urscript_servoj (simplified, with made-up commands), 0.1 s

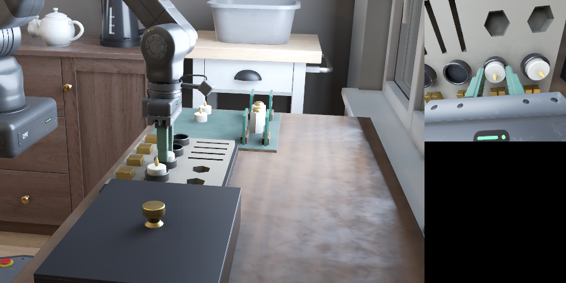R joints 15 50 85 0 45 -15, 546 -195 71, 0 0 -100, 1 -100 0, 36. Torso joints 435. Base. Camera 800 -1253 464, -14 94 -32, 99 15 1
servoj([0.2556, 0.8749, 1.4780, -0.0053, 0.7899, -0.2606])
rq_move(172)
set_torso([0.435])
set_base([0.000, 0.000, 0.0000])

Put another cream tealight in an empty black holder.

servoj([0.2580, 0.8722, 1.4825, -0.0011, 0.7810, -0.2660])
rq_move(148)
set_base([0.000, 0.000, 0.0001])
